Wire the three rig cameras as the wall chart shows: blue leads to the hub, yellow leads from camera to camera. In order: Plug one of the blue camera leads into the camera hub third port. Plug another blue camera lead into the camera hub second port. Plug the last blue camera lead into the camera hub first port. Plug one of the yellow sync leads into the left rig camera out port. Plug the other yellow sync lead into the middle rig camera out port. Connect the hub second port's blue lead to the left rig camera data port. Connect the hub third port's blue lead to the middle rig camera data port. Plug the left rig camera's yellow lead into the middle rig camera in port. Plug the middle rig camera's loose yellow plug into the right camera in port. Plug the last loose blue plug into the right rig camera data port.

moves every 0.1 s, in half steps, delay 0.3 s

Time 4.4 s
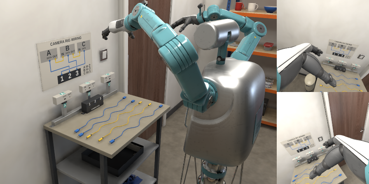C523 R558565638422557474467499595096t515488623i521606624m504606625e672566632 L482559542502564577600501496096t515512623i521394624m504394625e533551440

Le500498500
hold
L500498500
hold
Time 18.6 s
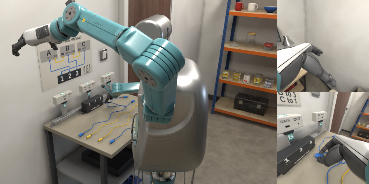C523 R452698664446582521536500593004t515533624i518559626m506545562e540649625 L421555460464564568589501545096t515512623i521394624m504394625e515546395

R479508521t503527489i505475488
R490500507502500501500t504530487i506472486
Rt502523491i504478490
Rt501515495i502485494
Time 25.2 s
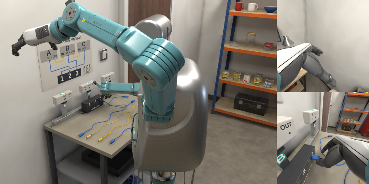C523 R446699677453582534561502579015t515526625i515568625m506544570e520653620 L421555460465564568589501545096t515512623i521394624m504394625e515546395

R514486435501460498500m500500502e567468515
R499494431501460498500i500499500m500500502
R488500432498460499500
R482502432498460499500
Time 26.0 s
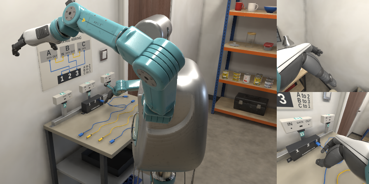C523 R451692652443582504509501600016t515525625i515568625m507543574e548644627 L421555460465564568589501545096t515512623i521394624m504394625e515546395

R475504433499460502500e497484512
R475504433498460501500e492484512
R475504435500460500500
R475504435500460500500
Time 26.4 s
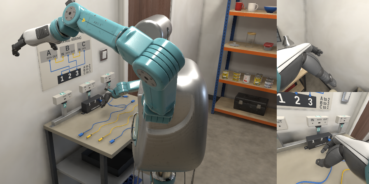C523 R446693637444582488480501598016t515525625i515568625m507543574e549641629 L421555460465564568589501545096t515512623i521394624m504394625e515546395

R475504435500460500500
R475506433500460500500
R475508435500460500500
R473512434500460500500
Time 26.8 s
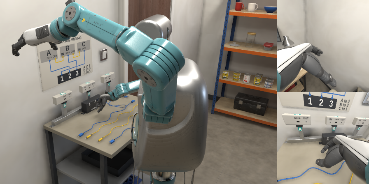C523 R441694623450582473453501588016t515525625i515568625m507543574e546638631 L421555460464564568589501545096t515512623i521394624m504394625e515546395

R472518436500460500500
R474524437498460499500
R474532439498462499500
R478534446500472500500
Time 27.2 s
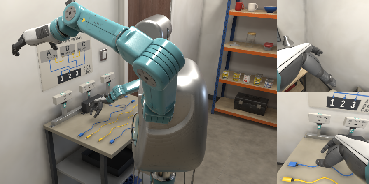C523 R435696608460582460430500571016t515525625i515568625m507543574e540637633 L421555460464564568589501545096t515512623i521394624m504394625e515546395

R483532456500486500500
R490522470e485524485
R495510488e491510493
R499502498e498500499
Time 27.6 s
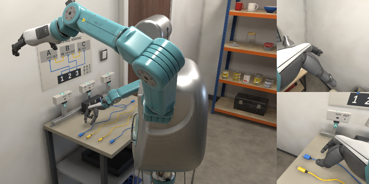C523 R431702596470582452415501553016t515525625i515568625m507543574e532640632 L421555460464564568589501545096t515512623i521394624m504394625e515546395

hold
hold
hold
hold
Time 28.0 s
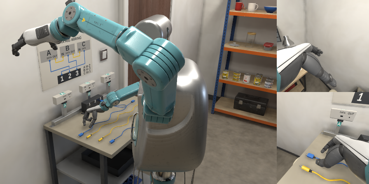C523 R430705593471582451415501552016t515525625i515568625m507543574e530643630 L421555460464564568589501545096t515512623i521394624m504394625e515546395

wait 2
R490504491
R480508482
R469512470499500502500
R464520465
R469536468
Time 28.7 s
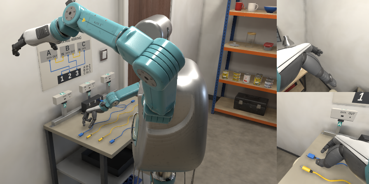C523 R429705592471582451415501553016t515525625i515568625m507543574e529644629 L421555460464564568589501545096t515512623i521394624m504394625e515546395

R481546480
R492538492
R496520499502500501500
hold
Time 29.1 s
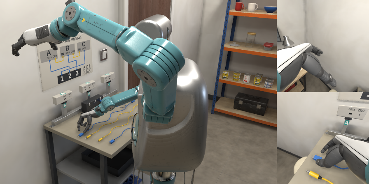C523 R422711586470582451415500552016t515525625i515568625m507543574e524652623 L421555460464564568589501545096t515512623i521394624m504394625e515546395

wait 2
Rt499504500i500498500
Rt499506500i500496500
Ri500496500
Rt499506499i500496500
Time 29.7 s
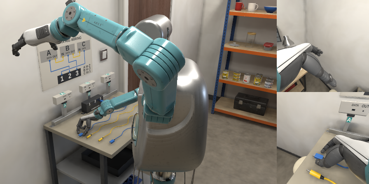C523 R421714585470582451415500552016t516525625i515568625m507543574e523654620 L421555460464564568589501545096t515512623i521394624m504394625e515546395

R502504501t498506499i500496500
Ri500496500
Rt499504500i501495500
Rt500504499i501495499
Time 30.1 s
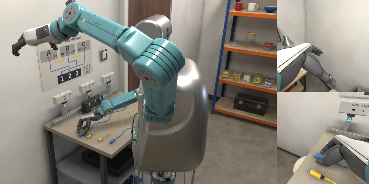C523 R421714585470582451415500552008t517530625i515564625m507543574e522654620 L421555460464564568589501545096t515512623i521394624m504394625e515546395

Rt501516495i503483494m500500498
Rt502527488i505473487m500500497
Rt502531486i505470485m500500497
Rt502531485i506470485m500500497
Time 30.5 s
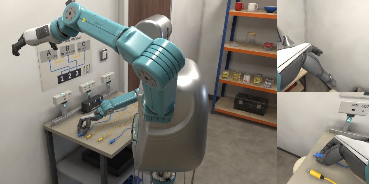C523 R422714585470582451415500552004t516533624i516561626m507543574e523654620 L421555460464564568589501545096t515512623i521394624m504394625e515546395

Rm500500497
Rm500500497
Rm500500497
hold
R499492504m500500497
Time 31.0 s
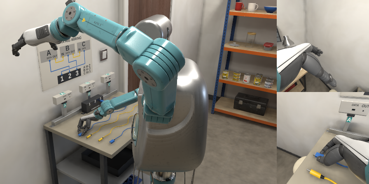C523 R422714585470582451415500552002t517535624i516560625m507544569e523655620 L421555460464564568589501545096t515512623i521394624m504394625e515546395

R497474512
R494454521500508500500t502528488i505472487m500500497
R498444530500524500500t501521492i504479491m500500497
R504446538500534500500t500513496i502486495
R512454547500538500500t501515495i502484494m500501499e524498505
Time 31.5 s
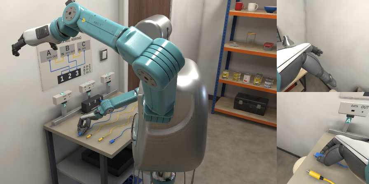C523 R421712586470582451415500552002t516535624i516560625m507544565e523653621 L421555460465564568589501545096t515512623i521394624m504394625e515546395

R518466555500538500500t502519493i502481492
R521476558500536500500t503523491i504478491
R525484559501536498500t503526489i504475489
R529490560501538498500t504528488i502472487
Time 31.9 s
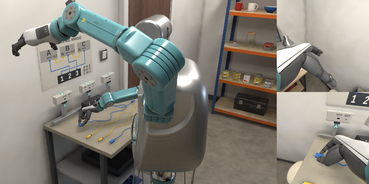C523 R422701594461582459428500569003t515534624i516560625m507544562e527652622 L421555460464564568589501545096t515512623i521394624m504394625e515546395

R531494561500538500500t508530486i497470484
R531498561500538500500t511529487
R531500561500536500500t511530486i506470485e518504495
R531500561501536498500i506470485e514502496
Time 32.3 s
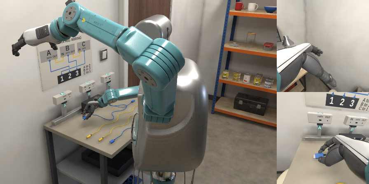C523 R426697607452582471449500586001t511536623i520560625m507545562e532652622 L421555460465564568589501545096t515512623i521394624m504394625e515546395

R528498562501538498500t504528487i505473487e510504493
R529498560501538498500t501523490i504477490e507508490
R529500560502538501500t500521492i504478491e505510491
R529500560502538501500t499514495i500485494m500501499
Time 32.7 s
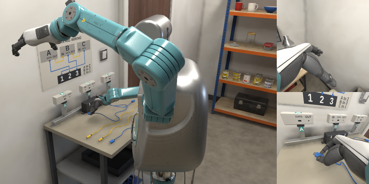C523 R433697620446582484473501596002t519535624i516560625m507545562e537653621 L421555460465564568589501545096t515512623i521394624m504394625e515546395

R528500562501538498500t501513496
R526502561501538498500
R522506562501538498500i500486495m500500501
R517510563500536500500e479508492
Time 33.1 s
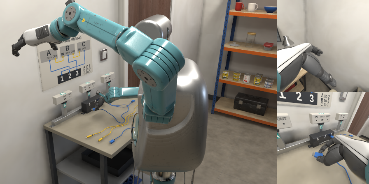C523 R439697634443582500500500600003t517535624i521560626m507545562e538655619 L421555460465564568589501545096t515512623i521394624m504394625e515546395

R509514563500536500500e469508493
R501522563501538498500e456512487
R489528559501536498500t501517494i502485495e440514483
R475530559502532501500t502520493i503482493e428508484
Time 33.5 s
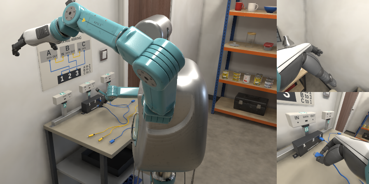C523 R444698648446583514527501596004t518533624i516560625m507546562e536657617 L421555460464564568589501545096t515512623i521394624m504394625e515546395

R471524550502524501500t502523491i504479491
R475512530t502525489i505475489
R486504513t502528487i506472487
R493500504t501526488i505474488
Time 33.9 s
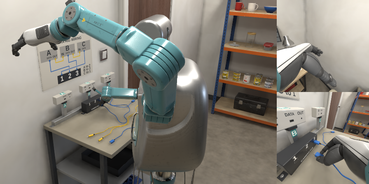C523 R442703661452583528550501586004t518534624i516560625m507546563e524659614 L421555460464564568589501545096t515512623i521394624m504394625e515546395

Rt500519493i503480492m500500499
Rt499513496i502486495
hold
hold
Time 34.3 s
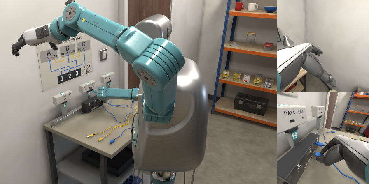C523 R439705665453583530555500584003t519535624i516560625m507546563e518659613 L421555460464564568589501545096t515512623i521394624m504394625e515546395

Rm500500501
hold
hold
R496498501499494496500
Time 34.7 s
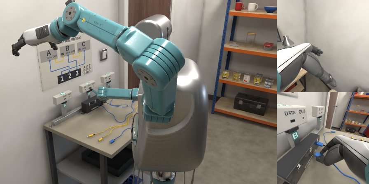C523 R438705665453583530554500584004t518534624i516560625m507546562e518659613 L421555460464564568589501545096t515512623i521394624m504394625e515546395

R491496504498490493500
R490496506
R493498504
R493500504
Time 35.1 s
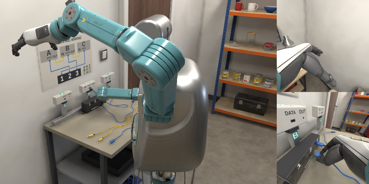C523 R438705665454584529553500585004t518534624i516560625m507546562e518659614 L421555460464564568589501545096t515512623i521394624m504394625e515546395

R493500504498502499500
R491500504500504500500
R491500502500506500500
R493500502t500516494i503484494
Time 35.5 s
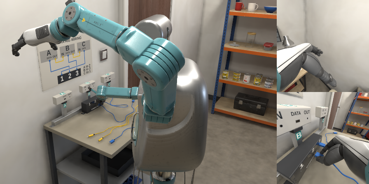C523 R436704666455585527551499586004t518534624i516560625m507546562e516658614 L421555460464564568589501545096t515512623i521394624m504394625e515546395

Rt500519493i503481493
Rt501522491i504478491
Rt502525490i505475489
Rt503528488i506472487
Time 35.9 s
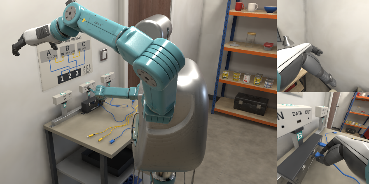C523 R435705667456585528553500585004t517534624i516560625m507546562e513658613 L421555460464564568589501545096t515512623i521394624m504394625e515546395

R495500503499502502500t503530486i506469485
R493500504498506501500
R488500505497510503500
R486500506497512503500
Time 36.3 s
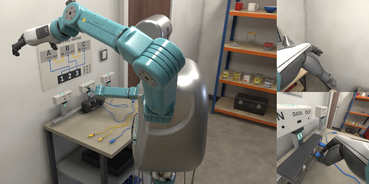C523 R435704667456585528554500584003t517535624i515560625m507546562e513658613 L421555460464564568589501545096t515512623i521394624m504394625e515546395

R483500508497514503500
R482500505497518503500
R482500505496512505500
R487502511496498505500
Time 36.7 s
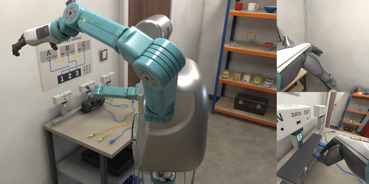C523 R434705667457585529559502581002t514536623i516561625m507546562e510658612 L421555460464564568589501545096t515512623i521394624m504394625e515546395

R491502510497496503500t510528487i506468484
R489500503499506502500
R485502502499512502500
R486502504499504502500
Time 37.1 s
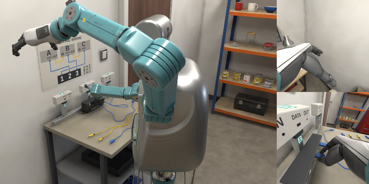C523 R433705668457585530564505576002t511537623i516561626m507546563e506657611 L421555460464564568589501545096t515512623i521394624m504394625e515546395

hold
R490502507t512528487
hold
hold
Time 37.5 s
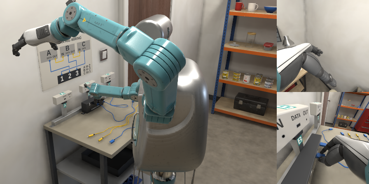C523 R433704668458585531568506573002t511537623i516561626m507546563e503656610 L421555460464564568589501545096t515512623i521394624m504394625e515546395

R495502503502488501500
R500502500504478499500
R502502499507476498500
R505500497505480497500
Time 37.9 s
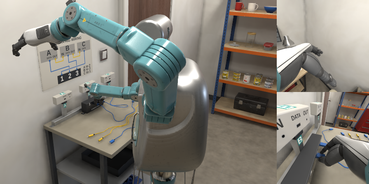C523 R433704668458585531567506574002t511537623i516561626m507546563e504656610 L421555460464564568589501545096t515512623i521394624m504394625e515546395

R502500499502488499500
hold
hold
R497500503500492500500
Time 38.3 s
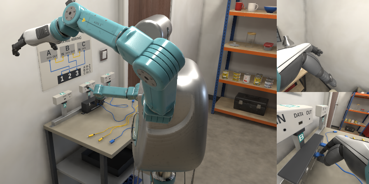C523 R434705668455585527555502584002t516536623i516561626m507546563e510658613 L421555460464564568589501545096t515512623i521394624m504394625e515546395

R492500508500486500500
R490498507500492500500
R488500507499502502500t506522491i504476490
Rt502508498i501491498
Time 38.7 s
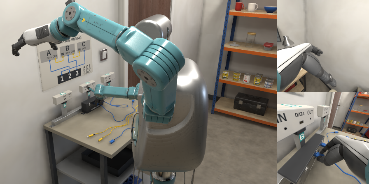C523 R433705668454585525551502586002t516536624i516561625m507546563e512658613 L421555460464564568589501545096t515512623i521394624m504394625e515546395

R488498507501502502500t500499500i499500500
Rt501499500i497501500
Rt501499499i499501499
R501500498t501498500i499502499
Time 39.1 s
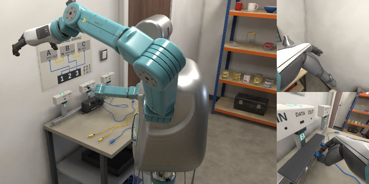C523 R433705668454585525551502586004t515535624i518562626m507546563e512657613 L421555460464564568589501545096t515512623i521394624m504394625e515546395

R503500497500502500500t501494500i499505499m500499502
R507502496500504500500t500494501i499505500m500498506
R510498494500504500500i499503500m500498507e507498506
R518482488i499500500m499499507
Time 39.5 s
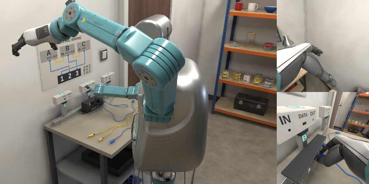C523 R432704669454585526551502586008t516532623i516565625m507546563e510657613 L421555460464564568589501545096t515512623i521394624m504394625e515546395

R530464483t499499500i500499500m499500505
R544454477500488500500m500500502
R552454471500472500500t499498500m500500502
R553462461500462500500
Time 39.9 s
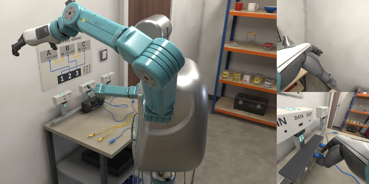C523 R435702667454585527553502585014t516527624i515569625m506543571e513657614 L421555460464564568589501545096t515512623i521394624m504394625e515546395

R548474449500460500500m500501502
R534484437500460500500
R522492429501460498500e567476513
R514500427501460498500e553476511
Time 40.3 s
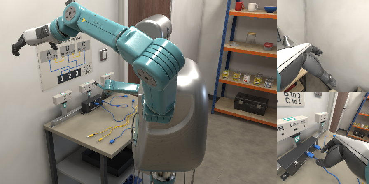C523 R445693660450585517536502593015t515526624i515568625m506543573e530655619 L421555460465564568589501545096t515512623i521394624m504394625e515546395

R509502426500460500500e545478509
R506504427500460500500
R502506426500460500500
R502506426500460500500
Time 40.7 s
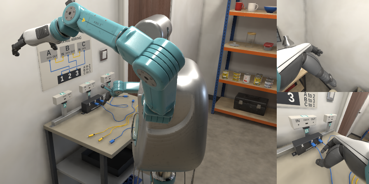C523 R449692644447585503508501600016t515525624i515568625m507544574e545651622 L421555460465564568589501545096t515512623i521394624m504394625e515546395

R502506426499460502500e522478510
R504506426500460500500
R507508425500460500500
R511508426498458499500
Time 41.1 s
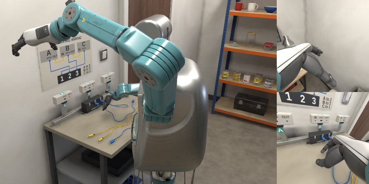C523 R450693628448585488479500598016t515525624i515568625m507544574e552648622 L421555460465564568589501545096t515512623i521394624m504394625e515546395

R516510428498458499500
R522512431500460500500e515472515
R527514433500460500500e515472513
R535516435500460500500e515470513
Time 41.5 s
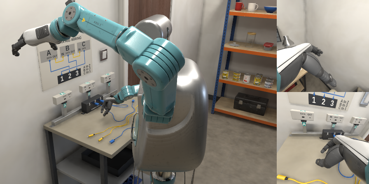C523 R452694612454585474451501587016t515525624i515568625m507544574e555644625 L421555460464564568589501545096t515512623i521394624m504394625e515546395

R540518439499460502500e518470511
R545518442500460500500e513468512
R549520443500464500500e517474507
R561524438500478500500
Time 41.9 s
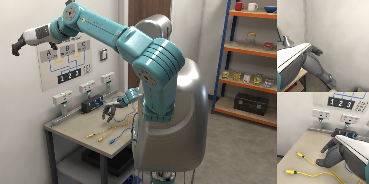C523 R459697598463585462428500570016t515525624i515568625m507544574e558638627 L421555460464564568589501545096t515512623i521394624m504394625e515546395

R569526432
R558520442498498499500
R541514460
R518508480
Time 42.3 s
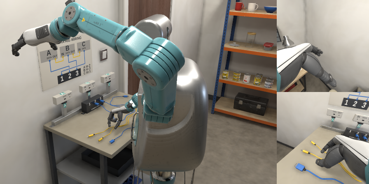C523 R470702585471585456416499554016t515525624i515568625m507544574e563634627 L421555460465564568589501545096t515512623i521394624m504394625e515546395

R505504495500500500500
hold
hold
R500500500
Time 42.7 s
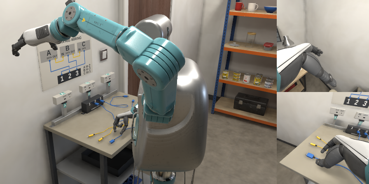C523 R478705577472585455415500553016t515525624i515568625m507544574e572638618 L421555460465564568589501545096t515512623i521394624m504394625e515546395

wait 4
R492502492
R481506480500502500500
R469512468500504500500
R465520463500504500500
R471534469e475550472
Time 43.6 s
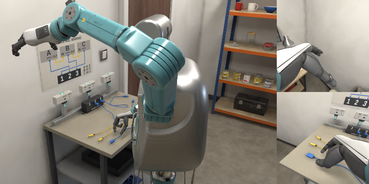C523 R477705577471585455415500553016t515525624i515568625m507544574e572639618 L421555460464564568589501545096t515512623i521394624m504394625e515546395

R483546481e480540474
R492538492e491524481
R499520498500502500500e496510491
R500506500e499502498
